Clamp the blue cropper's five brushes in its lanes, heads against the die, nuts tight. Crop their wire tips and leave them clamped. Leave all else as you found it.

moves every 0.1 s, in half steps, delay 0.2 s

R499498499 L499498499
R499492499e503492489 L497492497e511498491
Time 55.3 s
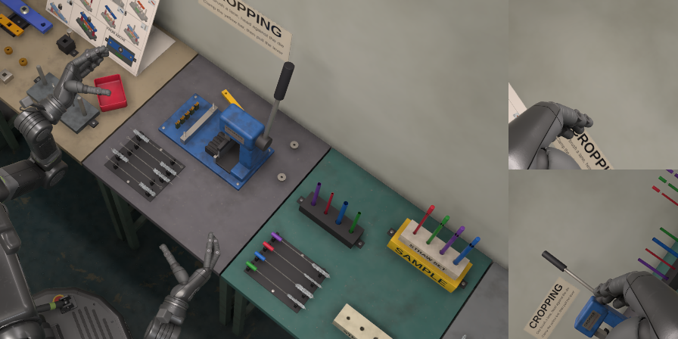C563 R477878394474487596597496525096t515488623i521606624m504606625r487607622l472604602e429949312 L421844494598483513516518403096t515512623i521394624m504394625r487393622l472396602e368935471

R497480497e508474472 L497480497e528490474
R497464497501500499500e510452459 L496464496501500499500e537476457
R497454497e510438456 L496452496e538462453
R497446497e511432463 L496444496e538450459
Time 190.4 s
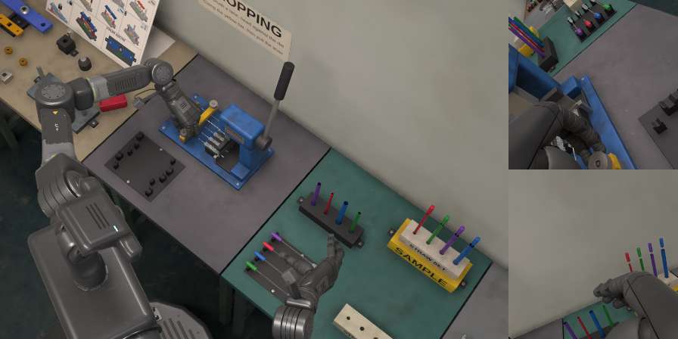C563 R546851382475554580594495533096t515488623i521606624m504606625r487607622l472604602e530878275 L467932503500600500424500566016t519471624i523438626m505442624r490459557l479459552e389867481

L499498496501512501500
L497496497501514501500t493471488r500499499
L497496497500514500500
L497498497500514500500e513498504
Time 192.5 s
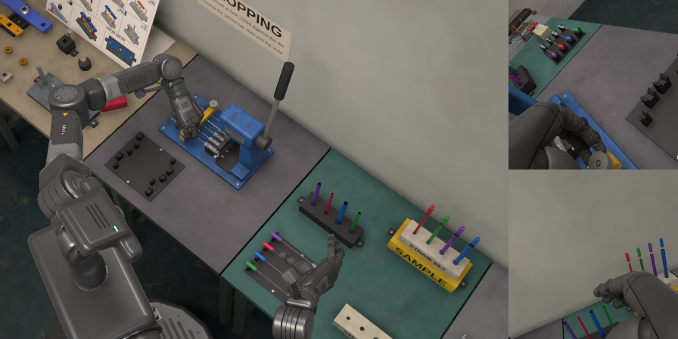C563 R546851382475554580594495533096t515488623i521606624m504606625r487607622l472604602e530878275 L467932503500600500439500579018t518472624i524437626m505441625r490457555l478458551e393868482

L499498499500488500500t500501500i500498500m500498500
Lt500505500i499493500m500493500r500501502l500501501
Lt499506500i499492499m500489500
Lt498503500i500495499m501491500r500500505l500501504
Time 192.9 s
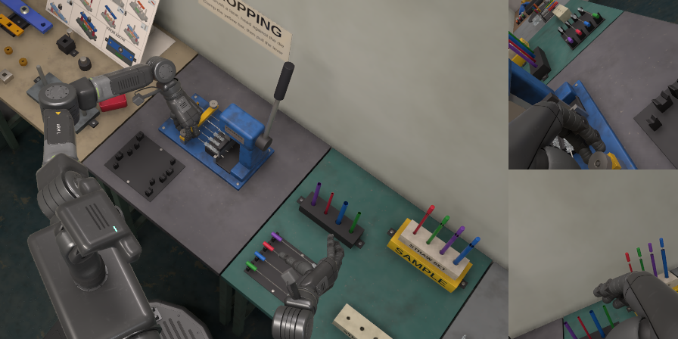C563 R546851382475554580594495533096t515488623i521606624m504606625r487607622l472604602e530878275 L467932503501600500429501570023t518474624i524434626m505438625r490457556l478458551e390867481

Lm501496500r500501504l500501503
Li500501500r500501507l501501506
L501496496
Lr500501504l501501504
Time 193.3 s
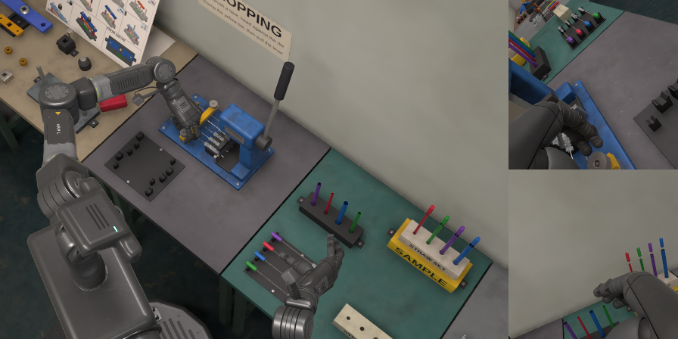C563 R546851382475554580594495533096t515488623i521606624m504606625r487607622l472604602e530878275 L467932503501600500429501570034t516478624i524428625m506428625r490459561l478460554e390867481

L500498497l500500502
Ll500500501
hold
Lt499500500
Lt499501501i500498501
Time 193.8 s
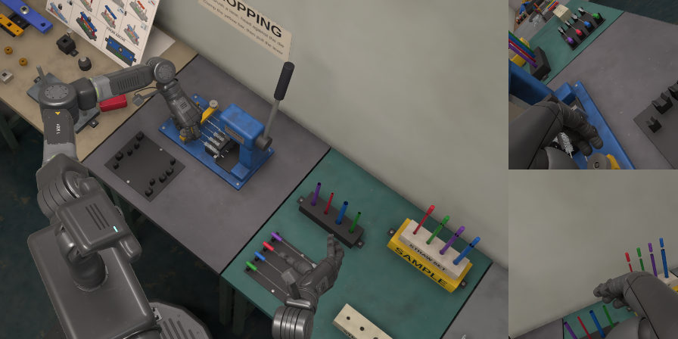C563 R546851382475554580594495533096t515488623i521606624m504606625r487607622l472604602e530878275 L467932503501600500429501570034t515478624i523429625m506429625r490460566l479461559e390867481

Lt499508502i500490502m500495501r500501505l500501501
Lt500520502i499481502m500483502r499498527l501503515
Lt500528499i498472499m499475502r497473550l499490538
Lt500526497i498476497m498475500r496439548l494457546
Lt500516497m498481498r498440527l492435526
Lr500465506l492448504
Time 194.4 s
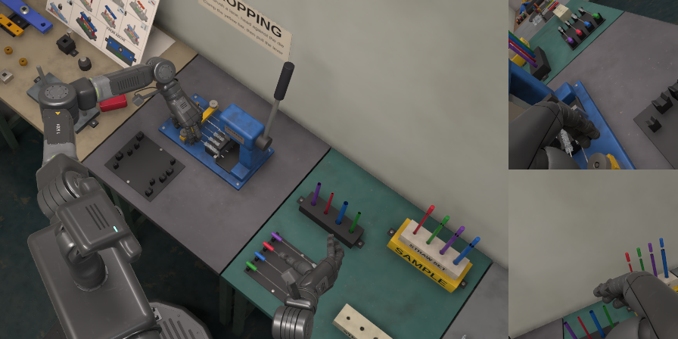C563 R546851382475554580594495533096t515488623i521606624m504606625r487607622l472604602e530878275 L467932503501600500429501570081t515501626i522403627m506408627r488448608l479459589e390867481

Lr501485498l499476495
Li500499500r500493498l501494497
L501490499t500490501i500505501m500506500r500503499l502516505
L501480499t500485501i500511501m500511500r500511500l501505503
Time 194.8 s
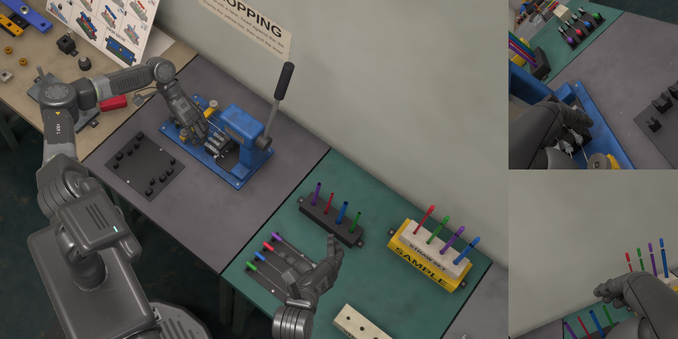C563 R546851382475554580594495533096t515488623i521606624m504606625r487607622l472604602e530878275 L467932503501600500429501570096t515512623i521395624m504394625r487397622l471399604e390867481

L501460499t500485501i500511500m500512500r500512500l500504502
L501442499499498501500t500487500i500507499m500512500r500511500l500503501
L507426499489490503500t500487500i500508499m500512500r500511500l500512502
L514420497473482504500t500494500i500511500m500512500r500512500l500510500
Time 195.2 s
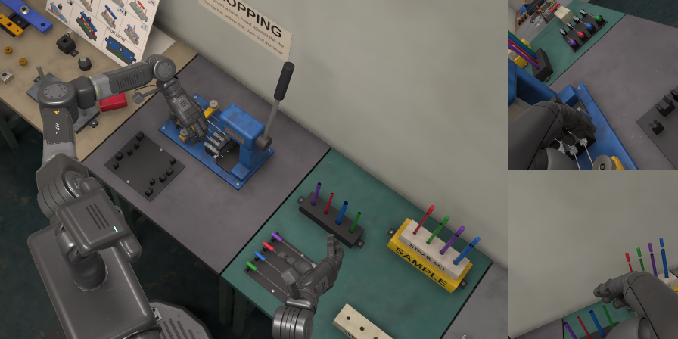C563 R546851382475554580594495533096t515488623i521606624m504606625r487607622l472604602e530878275 L467926503501600500429501570075t515497624i521408626m504406625r487407622l473407608e389864482

L523420500459474507500t500495500i500512500m500511500r500510500
L528422500451468510500t500497500i500505500m500505500r500505500
L533422501446464512500i500504500m500504500r500503500
L538422501446462512500t500501500i500501500m500501500
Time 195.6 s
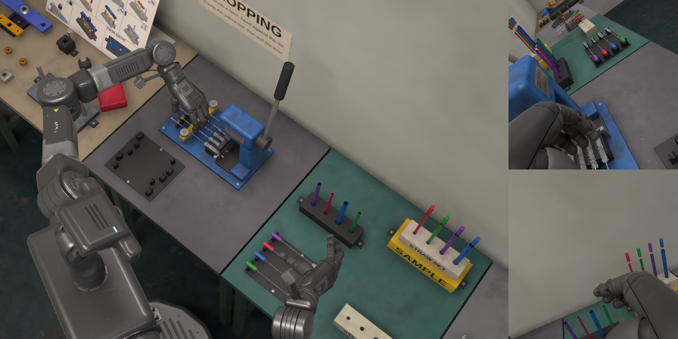C563 R546851382475554580594495533096t515488623i521606624m504606625r487607622l472604602e530878275 L470910502498598478419511558052t515487624i521420625m504420625r487421622l473420609e395864483

L544420501446462512500t500493499i500506499m500503499e541496507
L551416503445462510500t500498500i500502500m500501500e542494505
L558416504446462509500t500492500i500504500m500502500e542496505
L566416504446462509500t500501500i500498500m500499500e542496505
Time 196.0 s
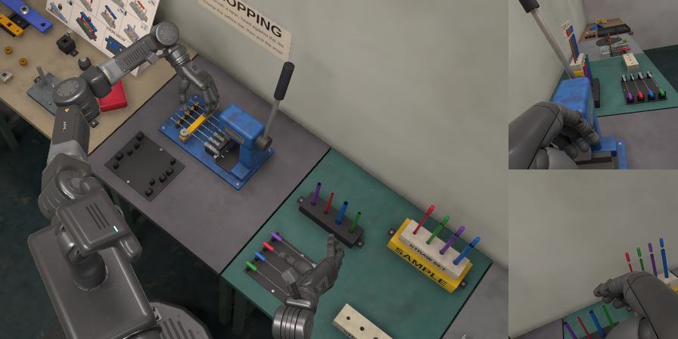C563 R546851382475554580594495533096t515488623i521606624m504606625r487607622l472604602e530878275 L479893501501581442406521527045t515483624i521424625m504423625r487422622l473420609e404864485

L572416504446464512500t500502500
L575414504446464512500i500498500m500499500
L572414504448464510500
L574414502448462510500
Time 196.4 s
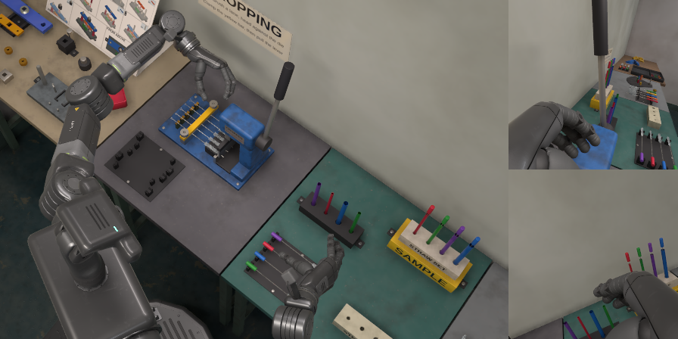C563 R546851382475554580594495533096t515488623i521606624m504606625r487607622l472604602e530878275 L494874502515553417402517493045t515483624i521423625m504423625r487422622l473420609e413863485

L574414502448462510500
L574412502448462510500
L571416497449466509500e501490501
L572422490452466509500e500488503
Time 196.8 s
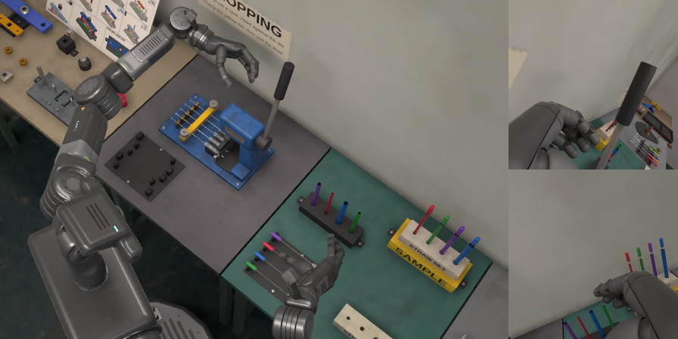C563 R546851382475554580594495533096t515488623i521606624m504606625r487607622l472604602e530878275 L511856503536521409407501463046t515484624i521423625m504422625r487422622l473420609e416862485

L565436480462472507500e501490501
L556456463476482504500e504494501
L551476449487490501500e506498500
L545486440
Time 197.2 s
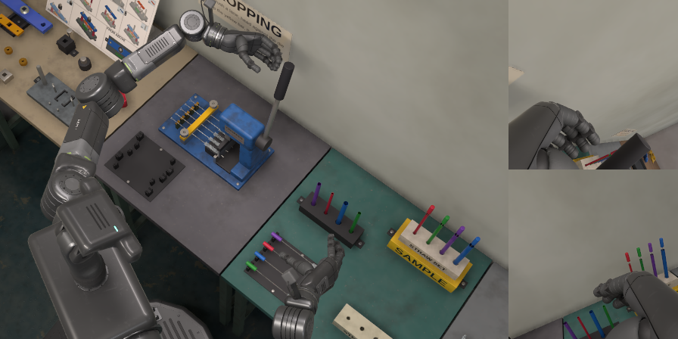C563 R546851382475554580594495533096t515488623i521606624m504606625r487607622l472604602e530878275 L526840500554497416417481447046t515484624i521423625m504423625r487422622l473420609e417860485

L535492445
L524496459
L513496476
hold
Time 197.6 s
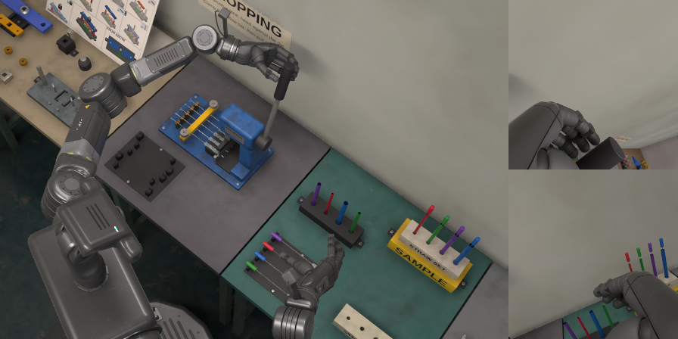C563 R546851382475554580594495533096t515488623i521606624m504606625r487607622l472604602e530878275 L535838489557494418419479446046t515484624i521423625m504423625r487422622l473420609e419861485

hold
hold
L499498499
Lt500497500i500502500m500502500r500503500l500504500
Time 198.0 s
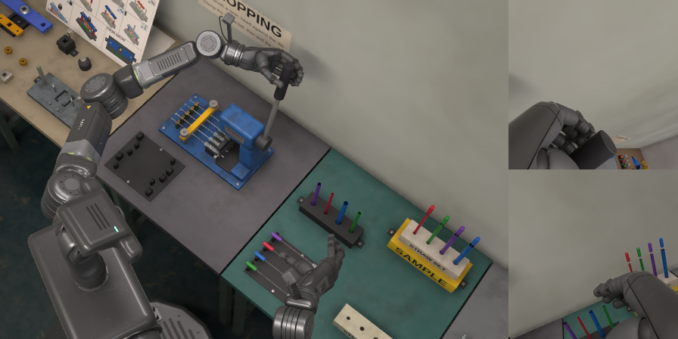C563 R546851382475554580594495533096t515488623i521606624m504606625r487607622l472604602e530878275 L536837488557494418419479445046t515484624i521423625m504423625r487422622l473420609e419861485

Lt500495500i500505500m500505500r500505500l500506500
L497496497500502500500r500505500l500506500
L494496497t500496500i500504500m500505500r500506500l500506500
L491494494501500499500t500496500i500504500m500505500r500506500l500505500
L487494487504500496500i500504500m500505500r500506500l500505500
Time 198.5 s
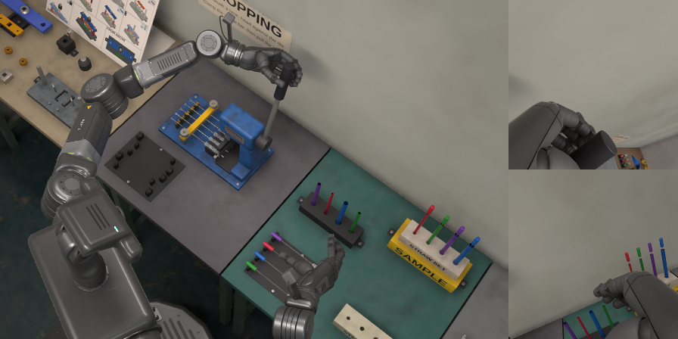C563 R546851382475554580594495533096t515488623i521606624m504606625r487607622l472604602e530878275 L536837487556494417418479446036t515479624i521428625m504428625r487428622l473427609e420861485

L483492480510500493500t500496500i500504500m500505500r500506500l500505500
L473490468514500489500t500496500i500504500m500505500r500506500l500501500
L462488451520500486500t500496500i500504500m500505500r500506500
L447490434525500480500t500496500i500504500m500505500r500506500
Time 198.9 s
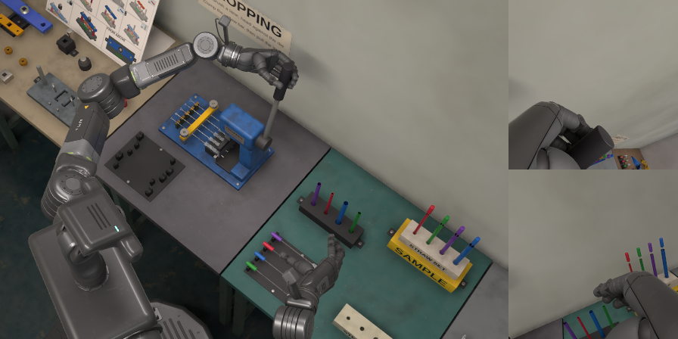C563 R546851382475554580594495533096t515488623i521606624m504606625r487607622l472604602e530878275 L533836484556496417418486445026t515475624i521432625m504434625r487436622l472429609e415862485

L439496423531500474500t500496500i500499500m500505500r500501499l500501500
L433504417535502473500t500496500m500505500e425514491
L433512417535502473500t500496500m500505500e426514486
L436520420534500474500t500496500m500505500l500501500
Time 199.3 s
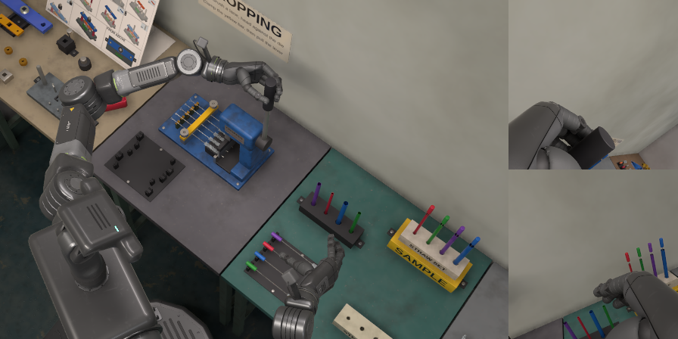C563 R546851382475554580594495533096t515488623i521606624m504606625r487607622l472604602e530878275 L521836469556504417418513445018t515470624i521432625m504440625r487437622l473428609e401864484

L439528425532500473500t500496500m500500499l500501500
L444530434530502476500t499496500m500499499r500501500
L453532442527502479500t499496500
L460530452523502483500t500496500l500501500
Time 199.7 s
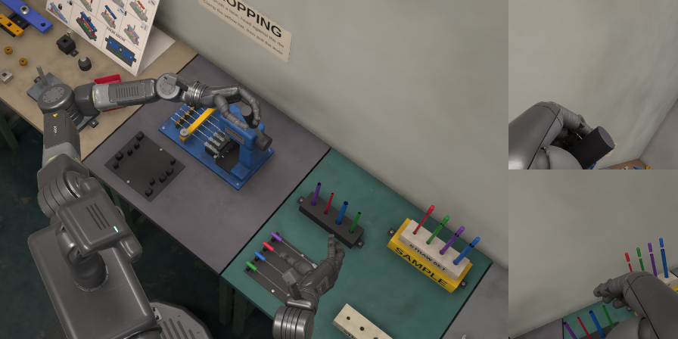C563 R546851382475554580594495533096t515488623i521606624m504606625r487607622l472604602e530878275 L509842454558513419423540451014t515465624i521432625m504441625r487436622l473427609e389871480

L466528461518500484500t500496500
L472528466515500487500t500496500l500501500
L476526470514500489500t500496500l500501500
L476526473514502489500t500499500
